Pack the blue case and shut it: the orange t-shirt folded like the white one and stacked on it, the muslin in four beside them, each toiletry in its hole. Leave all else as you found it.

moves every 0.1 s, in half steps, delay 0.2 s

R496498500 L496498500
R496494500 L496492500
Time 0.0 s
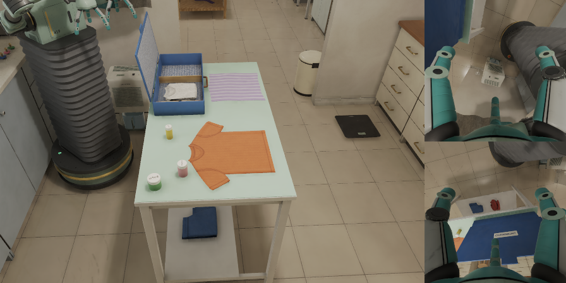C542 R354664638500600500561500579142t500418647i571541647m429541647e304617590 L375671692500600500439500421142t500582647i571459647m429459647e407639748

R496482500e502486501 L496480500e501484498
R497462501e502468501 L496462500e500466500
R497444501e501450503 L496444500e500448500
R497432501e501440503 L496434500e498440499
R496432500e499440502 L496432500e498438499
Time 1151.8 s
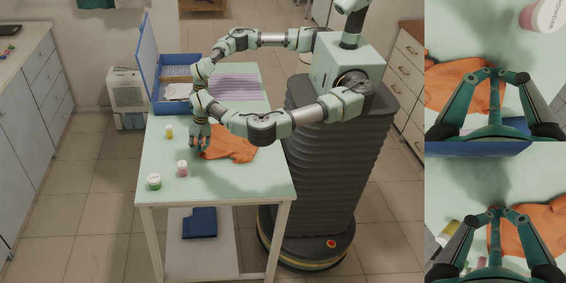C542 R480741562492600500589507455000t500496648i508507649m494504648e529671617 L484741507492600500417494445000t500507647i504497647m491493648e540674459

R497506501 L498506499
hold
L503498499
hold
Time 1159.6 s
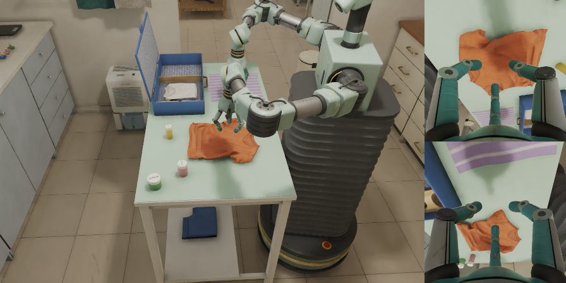C542 R526717599496600501578503438055t500465647i531518646m469518647e562652660 L514717520497600501407497463055t500536646i531482646m469482647e536656452

B495499444
B496499458
B498499473
hold
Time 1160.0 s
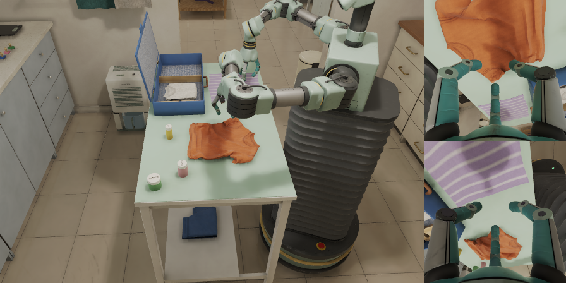C542 R540717619496600501565503424055t500465647i531518646m469518647e588652672 L514717544497600501402497482055t500536646i531482646m469482647e523656473

hold
hold
hold
hold
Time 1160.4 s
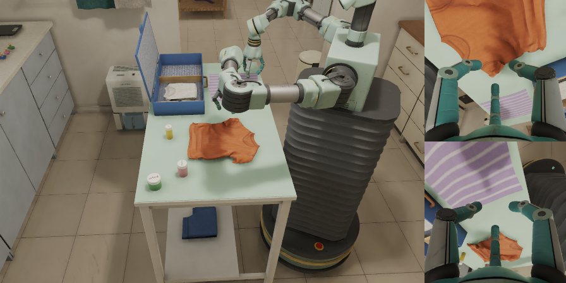C542 R544717624496600501561503421055t500465647i531518646m469518647e594652674 L514717550497600501401497487055t500536646i531482646m469482647e520656478

hold
R499502487500498500500t500497500i502501500m498501500 L493502503500504500500t500502500i502499500m498499500
R493506474500494500500 L483506504500508500500
R488510459500490500500t500498500 L474512507500514500500
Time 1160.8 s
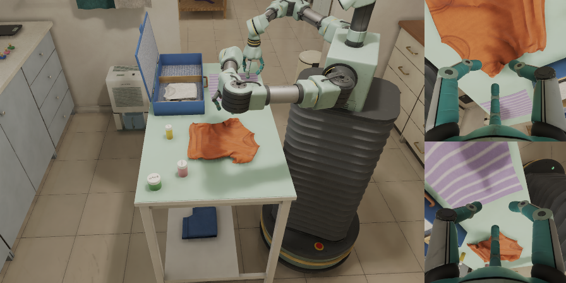C542 R544717623497600502561503421055t500465647i531518646m469518647e594652674 L514717549497600501401497486055t500536646i531482646m469482647e520656478

R483514452500488500500 L467512508500516500500
R483516444500486500500 L463516510498520499500
R481518439499484497500 L460516511498520499500
R479518435499484497500 L457518513500522500500
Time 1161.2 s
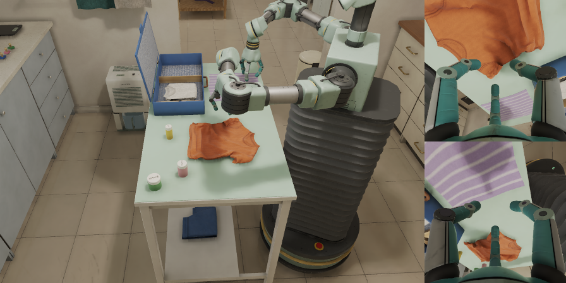C542 R542719618497600501565503424060t500462647i533519646m467519647e590653671 L510719550497600501400497492059t500538646i532481646m468481647e519658479

R476520429498482499500 L453520515500524500500
R476522426500482500500 L448522515500526500500
R475522423500480500500 L448522515498526499500
R473522422500480500500 L447522517500528500500
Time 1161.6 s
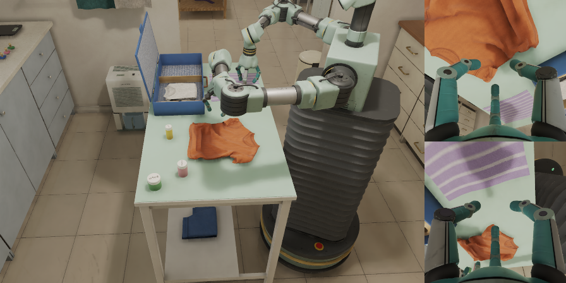C542 R539722608498600501571502430060t500462647i533519646m467519647e582655663 L503722552498600501400498505059t500538646i533481646m468481647e518662483

R473524422498480499500 L448522515500528500500
R475524423498482499500 L448522515500526500500
R476522426498482499500 L448522515499526502500
R476520429500482500500 L451520514499524502500
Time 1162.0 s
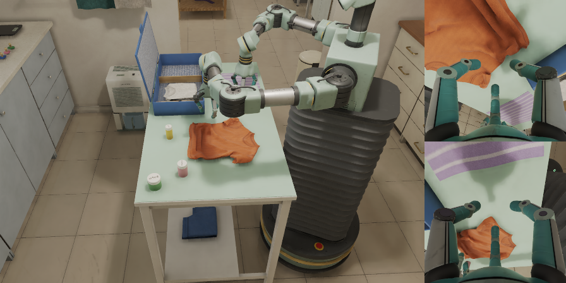C542 R534726595499600501579502439060t500462647i533519646m467519647e573659653 L494726555499600501402499520059t500538646i533481646m468481647e517667488

R479518432500482500500 L454520514499524502500
R480518438500484500500 L458516514500522500500
R483516444500486500500 L464516513500520500500
R486514451500488500500 L468512510500516500500
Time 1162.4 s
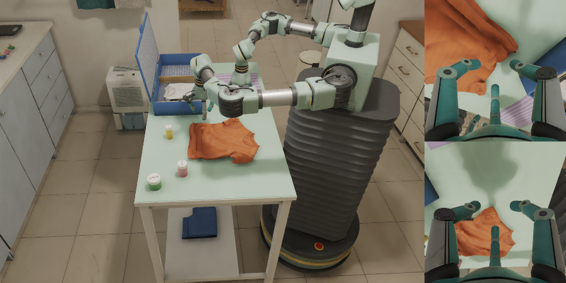C542 R529730584499600500585501447060t500462647i533519646m467519647e567663643 L485730557499600500406499534059t500538646i533481646m468481647e517671493

R488510459500490500500 L473510509499514502500
R494506472 L484506507
hold
L501498503500502500500
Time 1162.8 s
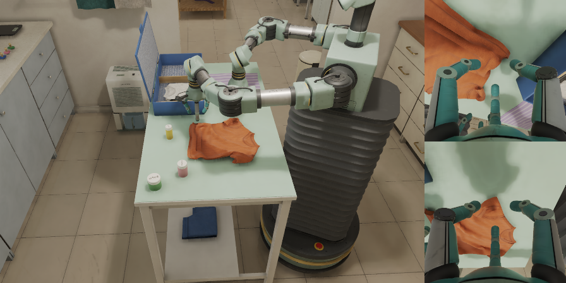C542 R526733575500600501588500453060t500462647i533519646m467519647e563665634 L479733559500600500410500543059t500538646i533481646m468481647e517674499

hold
hold
hold
hold
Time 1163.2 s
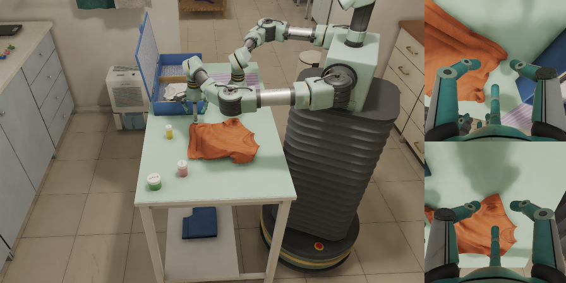C542 R525734573500600501589500454060t500462647i533519646m467519647e562666632 L478734559500600500411500545059t500538646i533481646m468481647e517674500

hold
hold
R502498504 L503496502
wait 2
R503496502
hold
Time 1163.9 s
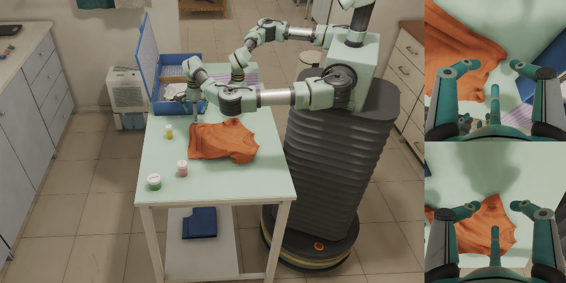C542 R525734573500600500589500454060t500462647i533519646m467519647e562666632 L478734560500600500411500545059t500538646i533481646m468481647e517674500

hold
R504502498 L501502503499492502500
R502508497 L498508503499484502500
R500516493 L494514506500474500500
R498520492 L493520507500468500500
R499526490 L490524508500462500500
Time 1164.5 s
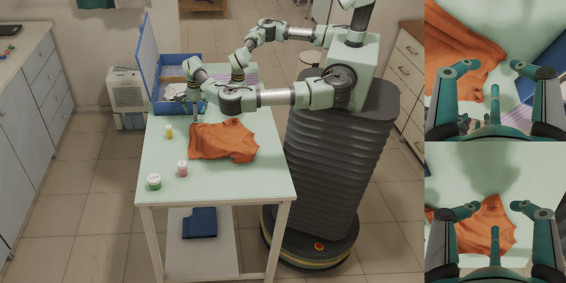C542 R525734573500600500589500454060t500462647i533519646m467519647e562666632 L478734560500600500409500542059t500538646i533481646m468481647e517675501

R501528491 L492528509500460500500
R503532492 L493530507500456500500
R500532496 L497532505500458500500
R502534497 L501532503499468502500
